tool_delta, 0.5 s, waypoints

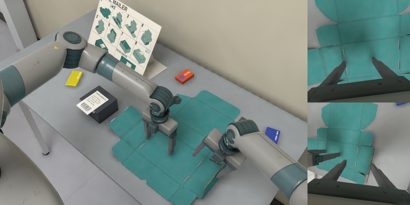R 176 934 538, -23 95 20, 73 30 -61, 97. L 11 1014 676, 0 100 0, 77 0 -64, 104. Base. Camera 1038, -1 75 66, 100 1 0

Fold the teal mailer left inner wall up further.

R499430565466499500507 L500382457500500500500 B500500500
